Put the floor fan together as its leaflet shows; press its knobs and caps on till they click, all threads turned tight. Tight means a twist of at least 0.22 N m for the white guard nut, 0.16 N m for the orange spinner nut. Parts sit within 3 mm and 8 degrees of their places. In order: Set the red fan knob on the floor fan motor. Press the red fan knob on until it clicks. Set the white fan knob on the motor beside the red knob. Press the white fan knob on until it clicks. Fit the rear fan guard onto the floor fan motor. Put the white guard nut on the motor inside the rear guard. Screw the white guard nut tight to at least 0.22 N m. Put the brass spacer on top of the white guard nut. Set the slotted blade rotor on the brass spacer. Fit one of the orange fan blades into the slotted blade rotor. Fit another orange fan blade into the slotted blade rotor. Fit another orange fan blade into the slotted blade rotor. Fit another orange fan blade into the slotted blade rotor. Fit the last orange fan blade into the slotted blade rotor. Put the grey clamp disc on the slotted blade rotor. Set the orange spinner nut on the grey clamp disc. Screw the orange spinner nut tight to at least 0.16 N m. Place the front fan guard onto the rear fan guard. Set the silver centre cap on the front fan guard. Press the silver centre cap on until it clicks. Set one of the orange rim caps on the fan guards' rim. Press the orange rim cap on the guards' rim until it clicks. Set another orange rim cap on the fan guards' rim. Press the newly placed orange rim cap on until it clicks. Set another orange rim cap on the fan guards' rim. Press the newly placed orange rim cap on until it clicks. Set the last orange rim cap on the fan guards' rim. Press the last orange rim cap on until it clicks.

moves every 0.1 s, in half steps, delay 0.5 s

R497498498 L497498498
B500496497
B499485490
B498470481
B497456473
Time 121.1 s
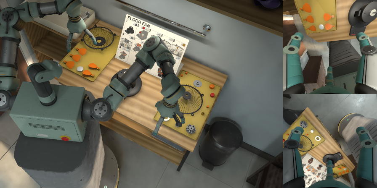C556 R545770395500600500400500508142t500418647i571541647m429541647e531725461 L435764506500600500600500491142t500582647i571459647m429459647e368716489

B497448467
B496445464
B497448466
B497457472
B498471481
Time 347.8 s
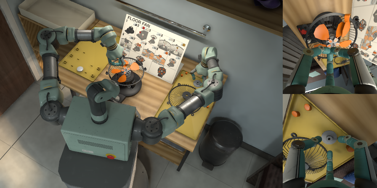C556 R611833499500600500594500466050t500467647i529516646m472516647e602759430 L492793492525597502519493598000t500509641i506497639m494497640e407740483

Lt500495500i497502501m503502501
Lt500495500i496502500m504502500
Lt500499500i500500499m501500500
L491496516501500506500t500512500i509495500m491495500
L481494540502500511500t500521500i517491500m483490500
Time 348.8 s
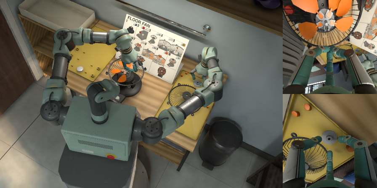C556 R612833499500600500594500466050t500467647i529516646m472516647e602759430 L509794486526596496520499598006t500511647i510494646m491494647e423741484

L473500557506500519500
L482502539503500512500
L488500523
L492500511
L495498504502500501500
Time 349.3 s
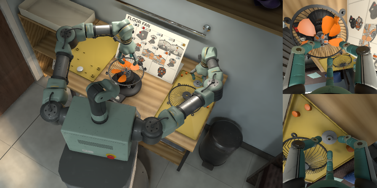C556 R611833499500600500594500466050t500467647i529516646m472516647e602759430 L501793502510599498521500598058t500537647i532482647m468482647e428735482

hold
hold
L498498496
hold
hold
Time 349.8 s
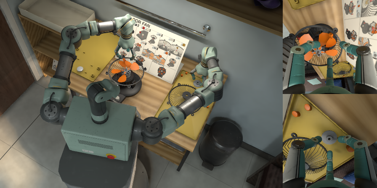C556 R611833499500600500594500466050t500467647i529516646m472516647e602759430 L497794511501600500521500598059t500537647i533481647m468481647e433734481

hold
hold
hold
L495498496
hold
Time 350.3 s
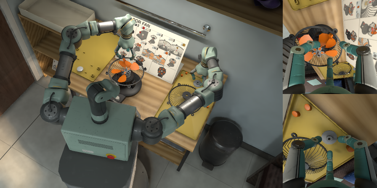C556 R611833499500600500594500466050t500467647i529516646m472516647e602759430 L497794512500600500521500598059t500537647i533481647m468481647e433733481

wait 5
L496502499499530509500t500491500i493504500m508505500
L494506501499562519500t500487500i490506500m511506500
L493510502494596528500i490506500
L492510501489610532500t500494498i492504498m508505497
L490512503481618536500t500498500i498501500m502501500
L492512501477618535500i499500500
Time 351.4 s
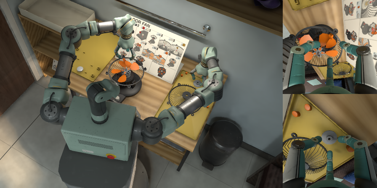C556 R611833499500600500594500466050t500467647i529516646m472516647e602759430 L497794512500600500521500598059t500537647i533481647m468481647e432733481

L492512501476600532500i500500501
L493512500478578524500
L494516501484552515500
L496520499487536511500
L497522498491524509500
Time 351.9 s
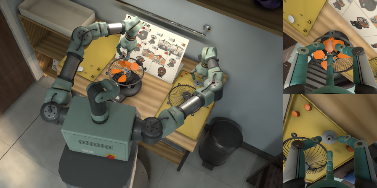C556 R611833499500600500594500466050t500467647i529516646m472516647e602759430 L495797513478597501580518558033t500524646i522487646m479488646e445731478

L497520498494520505500
L498516496495514504500
L495510496
hold
hold
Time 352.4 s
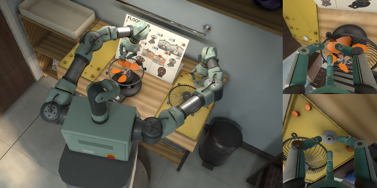C556 R611833499500600500594500466050t500467647i529516646m472516647e602759430 L494801513463593502593536510034t500524647i522488647m478487647e456733475

hold
hold
hold
hold
hold
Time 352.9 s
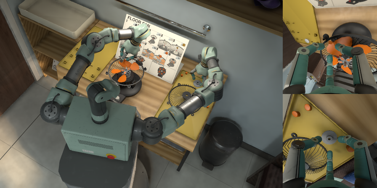C556 R611833499500600500594500466050t500467647i529516646m472516647e602759430 L494804513461592502592539501034t500524647i522488647m478487647e458735474

hold
L497502498499500502500
L500506497496498502500
L500510497495498504500
L500512497494496501500
L497510498496498502500
L495508496
L495506496e509524504
Le504522505
L497502498
L497500498
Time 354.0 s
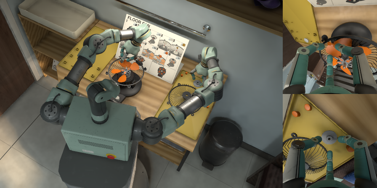C556 R611833499500600500594500466050t500467647i529516646m472516647e602759430 L494805513460592499592540501034t500524647i522488647m478487647e460737474

hold
hold
Lt500501500
hold
L495498496
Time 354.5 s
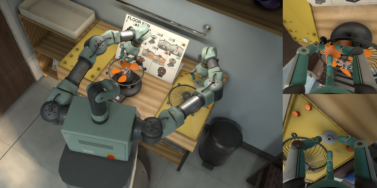C556 R611833499500600500594500466050t500467647i529516646m472516647e602759430 L494807513459591498591541502034t500524647i522488647m478487647e460740475

Lt500501500
hold
hold
hold
L495498496
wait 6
Lt500495500i496502500m505503500
L496498495
L496498495498500499500t500495500i496503500m505503500
Lt500496500i496503500m504502499
Lt500497499i496503498m505503498
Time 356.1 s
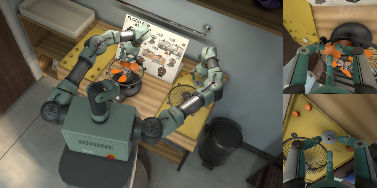C556 R611833499500600500594500466050t500467647i529516646m472516647e602759430 L494807513459591498591541502034t500525647i522488647m478487647e460740475

Lt500496498i494503497m506504497
Lt500498499i497502498m503502499
Lt500497499i497503499m502501499
L495498496
hold
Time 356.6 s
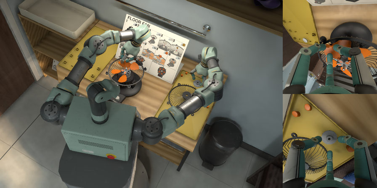C556 R611833499500600500594500466050t500467647i529516646m472516647e602759430 L494807513460591497591540501022t500519647i518490647m484491647e460740475

hold
hold
L495496496i497505498m501501500
L495492496
L495490496t500497499
L497488498502500501500i496504498m501501500
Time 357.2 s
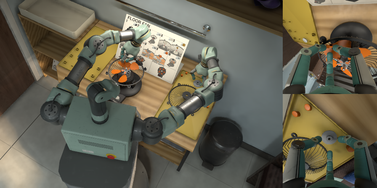C556 R611833499500600500594500466050t500467647i529516646m472516647e602759430 L494807513460591497591540501017t500517646i516489646m489493645e460740475

L497488498t500496499
L495488496i496504498m501501499
Lt500502501i502498501m495497502
L495494496
Lt500503501
Li501499501
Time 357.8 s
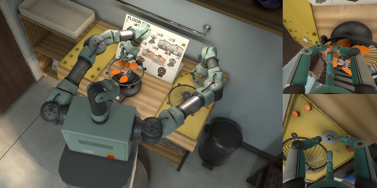C556 R611833499500600500594500466050t500467647i529516646m472516647e602759430 L494806513459591497591541501014t500516646i514492646m490494645e460740475

hold
hold
hold
hold
hold
hold
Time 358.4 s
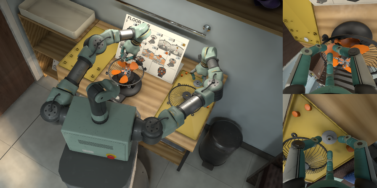C556 R611833499500600500594500466050t500467647i529516646m472516647e602759430 L494805513459591498591541502019t500517646i515491646m485492646e460739475

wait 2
L495484496499500487500t500509500i507496500m492495500
L495470494500500476500t500517500i515492500m485491500
L495462486499506467500t500519500i517490500m483490500
L498466476498514466500i512493500m488493500
L503476462496524472500
L507486453495530476500
L510494448495534479500
L509496450495536479500
L508498449497536480500
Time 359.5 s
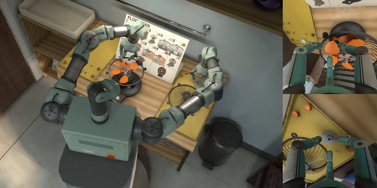C556 R611833499500600500594500466050t500467647i529516646m472516647e602759430 L494801512472596498596528500052t500534646i529483647m471483647e452735477

L506498450497536483500
L506498455499532484500
L504498461498528486500
L504498471498520489500
L501498481499512492500
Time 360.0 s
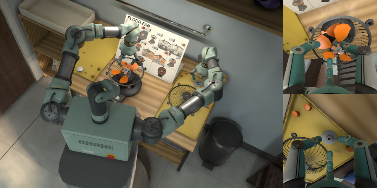C556 R611833499500600500594500466050t500467647i529516646m472516647e602759430 L497799502489599499596511476060t500538646i533481646m467481647e437732480

L500498490
hold
hold
hold
hold
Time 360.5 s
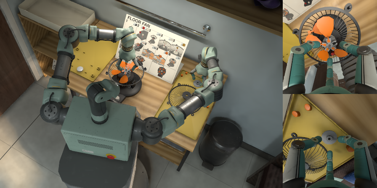C556 R611833499500600500594500466050t500467647i529516646m472516647e602759430 L499799494499600500590500455060t500538646i533481646m467481647e430733481

hold
hold
L498496499
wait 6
L497514498502502501500
L498532496502504501500
L496542495
L497536498
L497532498
L497528498
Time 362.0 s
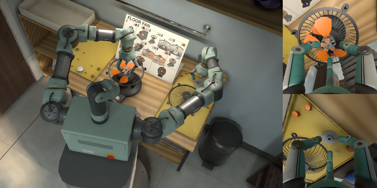C556 R611833499500600500594500466050t500467647i529516646m472516647e602759430 L499799494501600500589499454060t500538646i533481646m467481647e429733481

L497520498
L498508499500500500500t500496500i497502500m504502500
Li496502500
L498496499500502500500t500496500i496502500m504502500
Lt500496500i496502500m504502500
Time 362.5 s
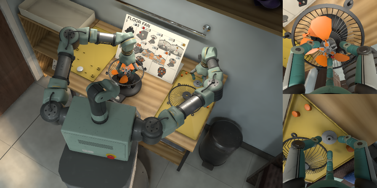C556 R611833499500600500594500466050t500467647i529516646m472516647e602759430 L499806493500600500588500453060t500538646i533481646m467481647e429737483

Lt500496500i496502500m504502500
L497498498t500496500i496502500m504502500
Lt500496500i496502500m504502500
Lt500496500i496502500m504502500
Lt500496500i501500500m500500499
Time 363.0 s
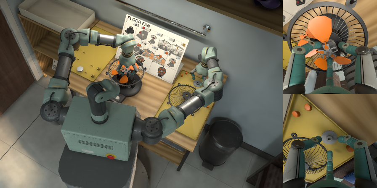C556 R611833499500600500594500466050t500467647i529516646m472516647e602759430 L499809493500600500588500453052t500534646i529483646m471483647e430739483

Lt500498501m500500499
Lt500496499i493504498m507504498
Lt500495497i490506496m510506497
Lt500493497i488507496m511506497
Lt500492497i487507495
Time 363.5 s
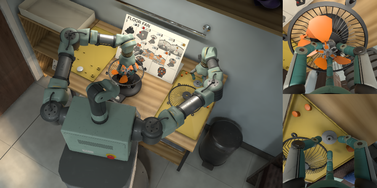C556 R611833499500600500594500466050t500467647i529516646m472516647e602759430 L499809493500600500588500452042t500528646i526485647m474485647e430739483

Lt500491497i486507495m511506496
Li484508494m512507496
Lt500490497i483509494m513507495
L497496498t500492497i486508494m511506496
L498494496500498500500
